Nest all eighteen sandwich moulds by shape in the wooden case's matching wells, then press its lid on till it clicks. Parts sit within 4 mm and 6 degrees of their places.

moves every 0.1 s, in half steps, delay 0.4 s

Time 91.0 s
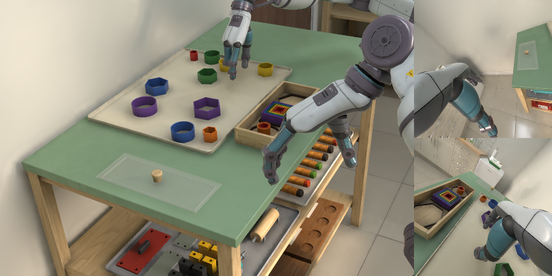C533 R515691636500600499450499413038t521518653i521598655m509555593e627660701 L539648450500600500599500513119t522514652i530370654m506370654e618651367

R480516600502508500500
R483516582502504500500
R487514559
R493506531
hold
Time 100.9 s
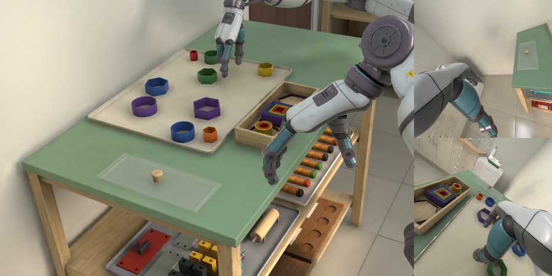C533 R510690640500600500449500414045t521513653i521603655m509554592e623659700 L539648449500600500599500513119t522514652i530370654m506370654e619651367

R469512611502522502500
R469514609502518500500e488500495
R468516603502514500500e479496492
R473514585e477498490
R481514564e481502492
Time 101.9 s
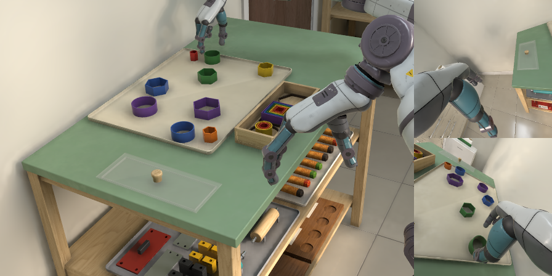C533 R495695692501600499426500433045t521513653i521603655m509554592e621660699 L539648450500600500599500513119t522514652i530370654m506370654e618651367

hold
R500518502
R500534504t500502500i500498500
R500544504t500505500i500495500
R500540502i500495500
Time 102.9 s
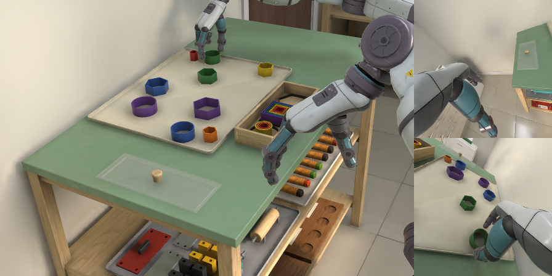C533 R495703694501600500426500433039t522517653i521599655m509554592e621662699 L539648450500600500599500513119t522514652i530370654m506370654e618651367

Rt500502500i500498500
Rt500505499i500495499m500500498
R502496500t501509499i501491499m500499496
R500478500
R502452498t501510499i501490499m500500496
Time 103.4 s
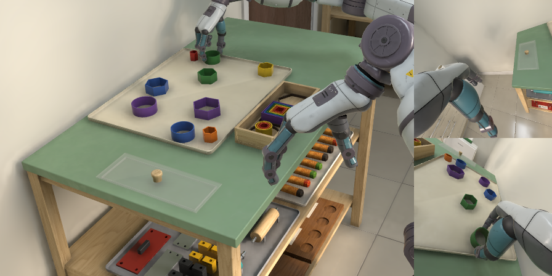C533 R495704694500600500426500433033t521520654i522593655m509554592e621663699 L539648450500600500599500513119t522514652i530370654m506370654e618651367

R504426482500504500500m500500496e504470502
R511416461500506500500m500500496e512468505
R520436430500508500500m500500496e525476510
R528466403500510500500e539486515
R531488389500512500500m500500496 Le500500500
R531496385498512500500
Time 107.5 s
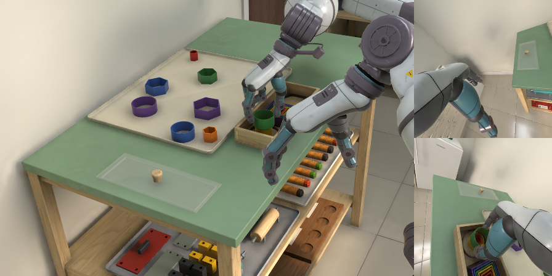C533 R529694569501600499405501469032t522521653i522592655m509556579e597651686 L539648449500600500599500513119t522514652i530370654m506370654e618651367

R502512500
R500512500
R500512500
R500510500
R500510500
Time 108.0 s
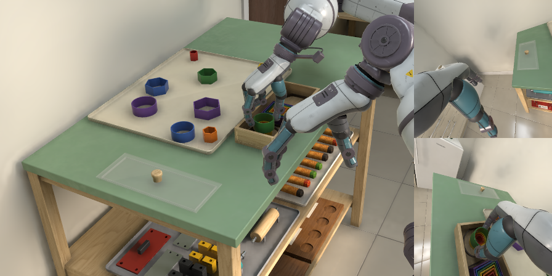C533 R529696569501600499405500469032t522521653i522592655m509556579e597652686 L539648450500600500599500513119t522514652i530370654m506370654e618651367

R500510500
R500510500
R500510500
R500510500e500498498
hold
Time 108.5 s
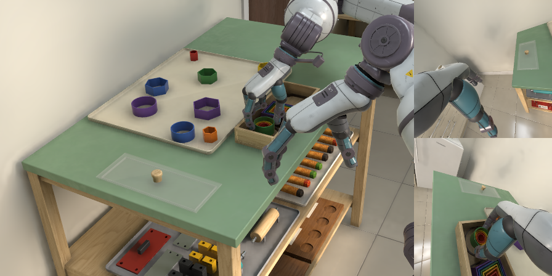C533 R529699569501600499405500469032t522521653i522592655m509556579e597654686 L539648450500600500599500513119t522514652i530370654m506370654e618651367

hold
hold
R500502500t501507499i501494499m500500499
Rt500502500i500499500m500500499
Rt500499500i500501500m500500501
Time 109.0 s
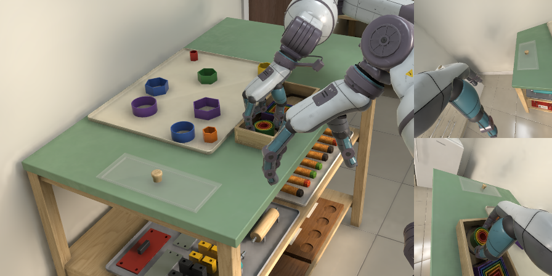C533 R529702569501600499405501469032t522521653i522592655m509556579e597654686 L539648450500600500599500513119t522514652i530370654m506370654e618651367

Rm500500501
Rt500499500
Rt500499500i500501500
R500494500t500496500i500504500
R500486500t500494500i500507500m500499505
R500468500t500496500i500505500m500500507
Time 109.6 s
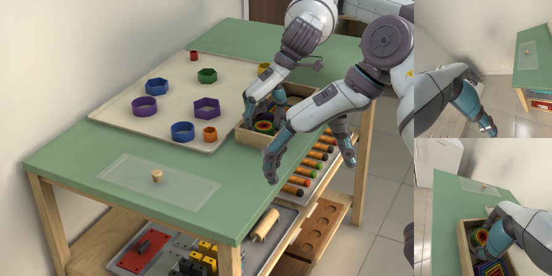C533 R529702569501600499405500469035t522520653i521594655m509556580e597655686 L539648450500600500599500513119t522514652i530370654m506370654e618651367

R496452500t500501500i500501500m500500507
R478436502502502500500t500499500i500502500m500500507
R452436504502504500500t500495500i500506500m500499506e481464484
R422458505500506500500t500492500i500508500e472474476
R400490506500506500500e463494471
R388512509500506500500e459506467
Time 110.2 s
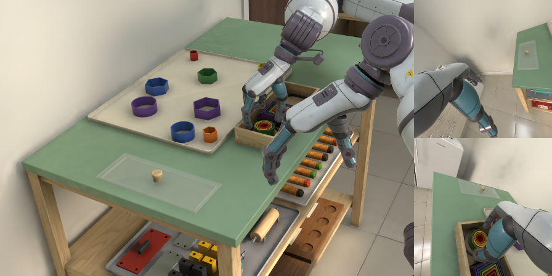C533 R529696569501600499405500469042t522515653i521600655m509555586e597652686 L539648450500600500599500513119t522514652i530370654m506370654e618651367

R384520510500506502500e459512467
R384520510500506504500m500500501e459514465
R388522509502506504500e457516461
R390522509500506502500e459514461
R394522509500506502500e461512461
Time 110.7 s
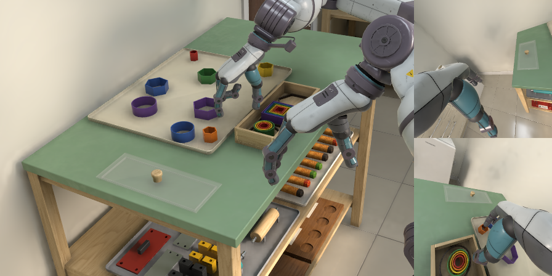C533 R509688571502600499404501473052t521508653i521607655m509554592e589648680 L539648449500600500599500513119t522514652i530370654m506370654e618651367

R410520507e465512463
R434514505e476512474
R464508503e487506485
hold
hold
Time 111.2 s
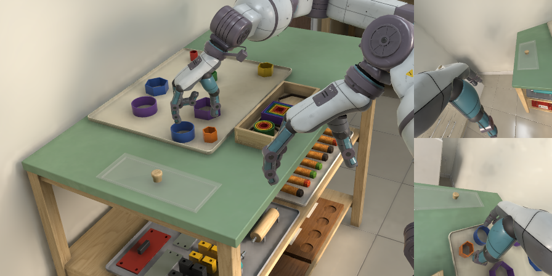C533 R481693573502600500402501478053t522508653i521608655m509554593e578650669 L539648449500600500599500513119t522514652i530370654m506370654e618651367

hold
hold
R507514507
R513530513t500501500i500499500
R511542513t500504500i500496500
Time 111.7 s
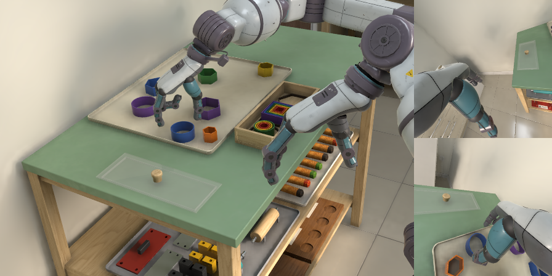C533 R472695574501600500402501479053t522508653i521608655m509554593e574652666 L539648450500600500599500513119t522514652i530370654m506370654e618651367

R504542506
R500530500t500504500i500496500
Rt500504500i500496500
Rt500504500i500495500
Rt500504500i500495500
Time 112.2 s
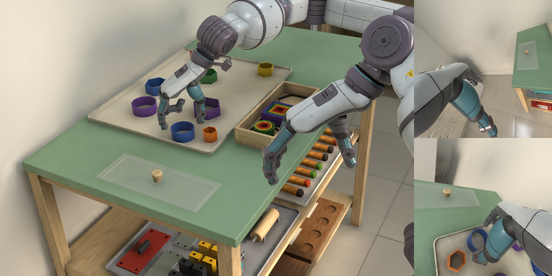C533 R474700576500600500402500479051t522509653i521606655m509554593e576655668 L539648450500600500599500513119t522514652i530370654m506370654e618651367

Rt500504500i500495500
Rt500501500i500499500
Rt500504500i501496500m500500498
R500496500t500508499i501492499m500499496
R500478500t500509499i501491499
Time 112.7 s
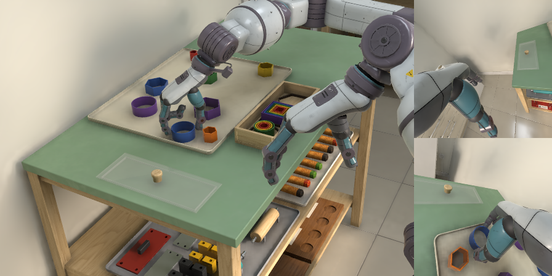C533 R474704576500600500402500479042t522514653i521600655m509554593e576657668 L539648449500600500599500513119t522514652i530370654m506370654e618651367

R504454500t500510499i500490499m500500496e502472502
R518428497500502500500i501490499m500500496e506460505
R538420495t500510499m500500496e513458511
R568436492500504500500m500500496e526464524
R595466488500504500500e535476533
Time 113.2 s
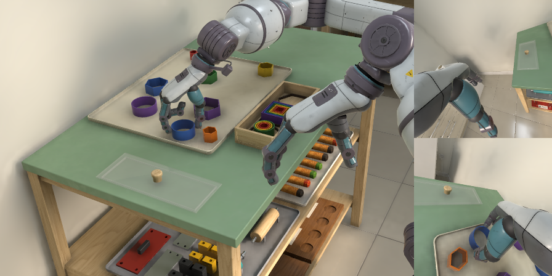C533 R474701576500600500402500479039t522516653i522597655m509553589e576656668 L539648450500600500599500513119t522514652i530370654m506370654e618651367

R611488487500504500500m500500496e537490535
R613498487500504498500e535492531
R613502487500506498500e535494531
R613508485m500501498e530494524
R613512485502504498500e528496524
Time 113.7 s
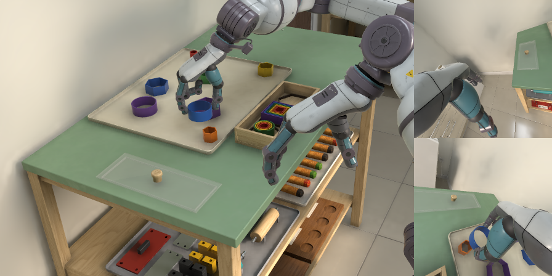C533 R490687574499600500402499481038t522516653i522597655m509554583e581647672 L539648449500600500599500513119t522514652i530370654m506370654e618651367

R607518487502504496500e524496520
R589520489m500501499e517500515
R563518491e511502509
R534510495500500498500
R512506497
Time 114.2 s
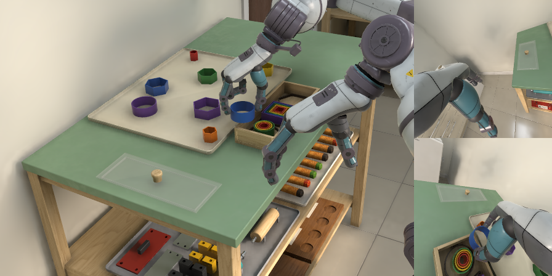C533 R518688570498600500401498485039t522516653i522597655m509555579e590646680 L539648450500600500599500513119t522514652i530370654m506370654e618651367

R502502500
hold
hold
R500502500500500498500
R500504500498500498500
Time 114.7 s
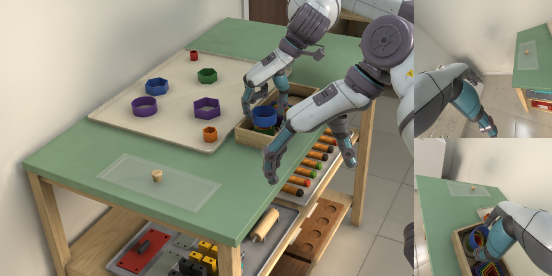C533 R529691569499600500401499486039t522516653i522597655m509555579e593646683 L539648450500600500599500513119t522514652i530370654m506370654e618651367

R500508500
R500510500498500498500
R500512500
R500512500
R500512500
R500512500
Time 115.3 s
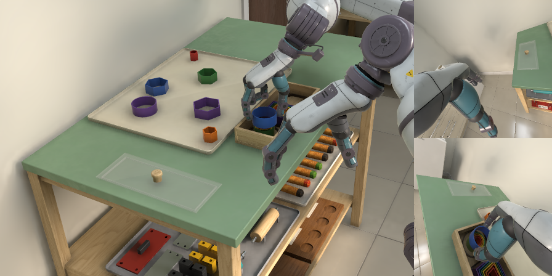C533 R529692569501600499401501486039t522516653i522597655m509555579e593647683 L539648450500600500599500513119t522514652i530370654m506370654e618651367

R500512500
R500512500
R500512500
R500512500
R500512500
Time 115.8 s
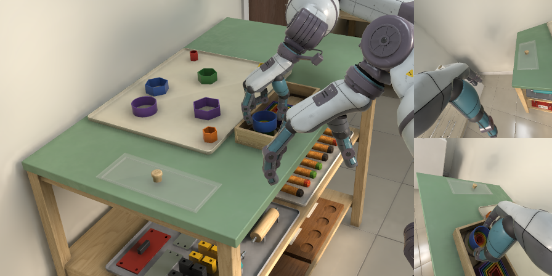C533 R529695569501600499401501486039t522516653i522597655m509555579e593649683 L539648450500600500599500513119t522514652i530370654m506370654e618651367

R500512500
R500512500
R500512500
R500512500
R500512500
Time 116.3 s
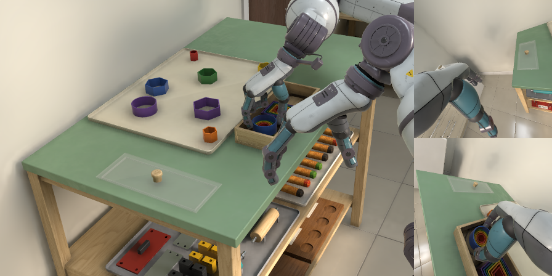C533 R529698569501600499401501486039t522516653i522597655m509555579e593651683 L539648450500600500599500513119t522514652i530370654m506370654e618651367

R500510500
Re502494502
hold
hold
hold
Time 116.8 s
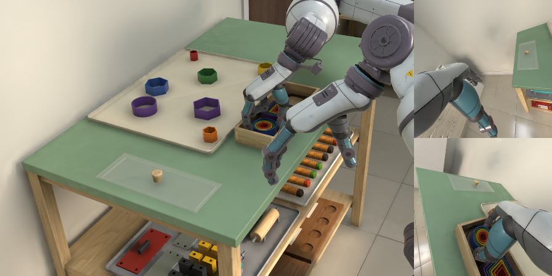C533 R530701569501600499401501486039t522516653i522597655m509555579e593653683 L539648450500600500599500513119t522514652i530370654m506370654e618651367

Rt501507500i500493500
R500498500t500502500i500498500
Rt500499500i501500500
R500498500i501500500
Rt500499500i500501500
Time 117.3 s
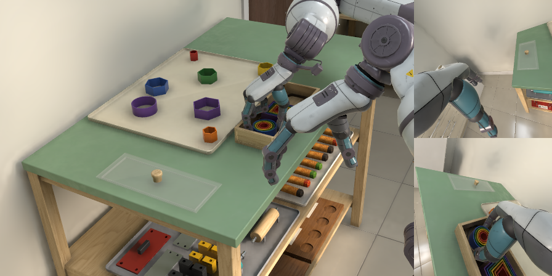C533 R530702569501600499401501486039t522516653i522597655m509555579e593652683 L539648450500600500599500513119t522514652i530370654m506370654e618651367

hold
R500496500t500497500i500503500
R500488500t500495500i500506500m500499504
R500470500t500496500m500498508
R496450502t500501500i500501500m500498509
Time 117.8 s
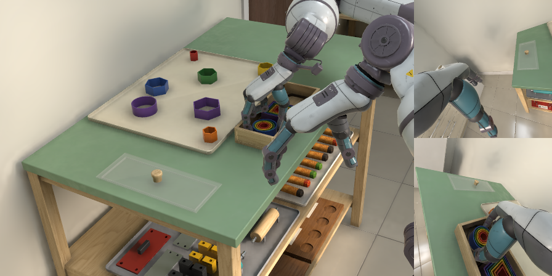C533 R530701569501600499401501486043t522514653i522599655m509555579e593652683 L539648450500600500599500513119t522514652i530370654m506370654e618651367

R477434512t500498500i500503500m500500508
R452432524500498500500t500495500i500506500m500501506e506466501
R423456541t500492500i500508500
R404484552500496502500
R395506559m500500501e502514504
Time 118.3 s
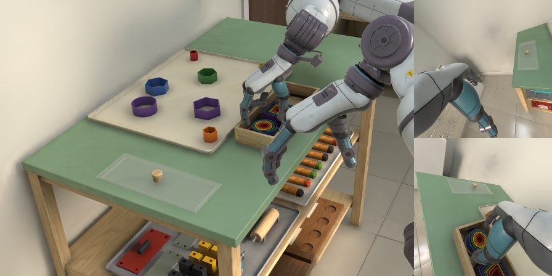C533 R529694569501600499401501486047t521511653i522605655m509553587e593650683 L539648450500600500599500513119t522514652i530370654m506370654e618651367

R395510559500498502500
R394510557500498502500
R394512555e483512487
R394512557502498502500
R394512557502496502500
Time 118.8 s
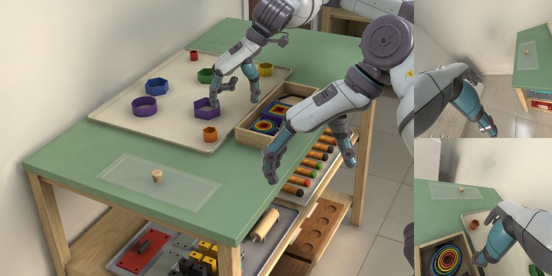C533 R507687581501600499401501484060t521503653i522613655m509554592e594647684 L539648450500600500599500513119t522514652i530370654m506370654e618651367

R394514555e472514478
R392514555500498504500e470508474
R394512555500498504500
R394514557
R396518557500498502500
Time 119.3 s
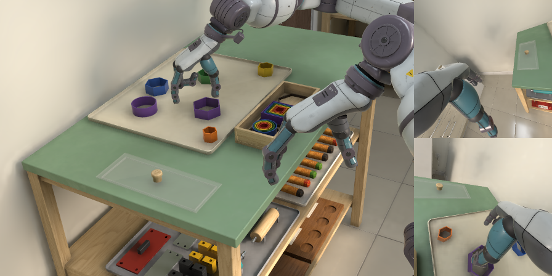C533 R481690595502600500402502481060t521503653i522613655m509554593e589650680 L539648449500600500599500513119t522514652i530370654m506370654e618651367

R400522553502498502500e456512456
R415518543502498504500e460506459
R438514531e471506468
R467506517e485504483
R488502505
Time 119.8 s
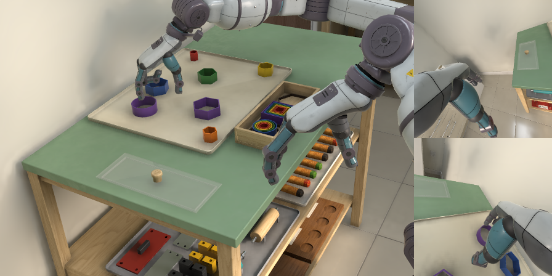C533 R454693609502600499402501479060t521503653i522613655m509554593e580653671 L539648450500600500599500513119t522514652i530370654m506370654e618651367

hold
hold
R500502500
hold
R500504500
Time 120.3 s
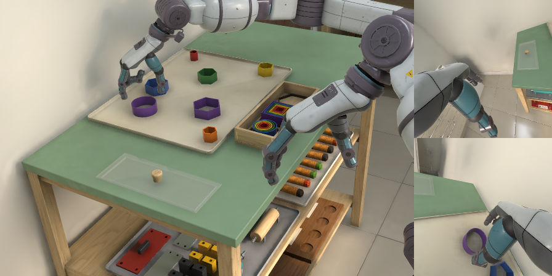C533 R443696615500600500402500479060t521503653i522613655m509554593e573654665 L539648450500600500599500513119t522514652i530370654m506370654e618651367

R500516496
R500534494t500502500i500499500
R500544496t500506500i500496500
R500544498
R500526500t500505500i500496500
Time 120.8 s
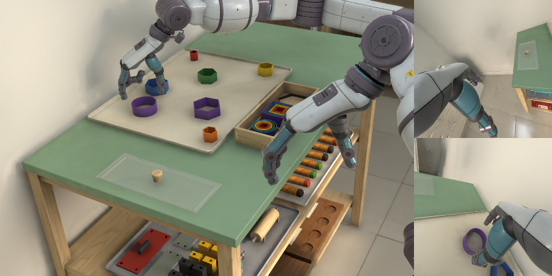C533 R443696615500600500402500479060t521503653i522613655m509554593e573655665 L539648450500600500599500513119t522514652i530370654m506370654e618651367

Rt500505500i500496500
Ri500496500
Rt500504500i500496500
Rt500501500i500499500
Rt500504500i500496500m500500499
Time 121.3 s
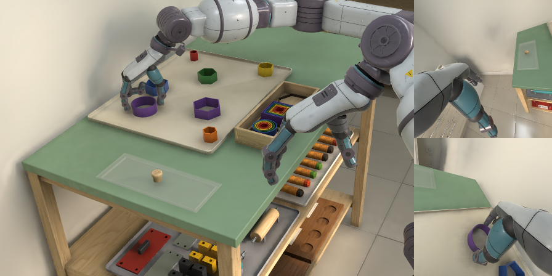C533 R443705614500600500402500479051t522509653i522608655m509554593e574659665 L539648450500600500599500513119t522514652i530370654m506370654e618651367

Rt500508500i500493500m500499496
R500496500t500509500i501491500
R500480500t500510500i501490500m500500496
R502456500m500500496e498474498
R510430495m500500496e500460500
R525416488500502500500m500500496e507456507
R554432471e522468524
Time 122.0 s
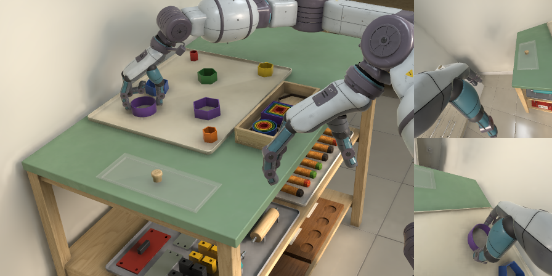C533 R443705614500600500402500479046t522513653i521605655m509553589e574659665 L539648450500600500599500513119t522514652i530370654m506370654e618651367

R581462459500502498500m500500496e540480541
R594486450500502498500e544490544
R598496450e544492543
R598500448500502498500m500501498e539494537
R598500448500502498500e535494531
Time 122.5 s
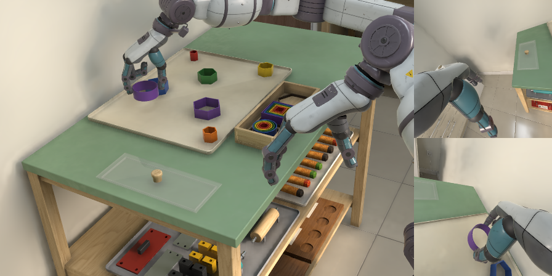C533 R448689611500600500402500480045t521513653i522604655m509554583e576651667 L539648449500600500599500513119t522514652i530370654m506370654e618651367

R598502446500502498500e530494526
R598502448500502498500m500501499e528496524
R600502447498502498500e524494518
R600504447498502496500e519494514
R598500448500502498500e517492513
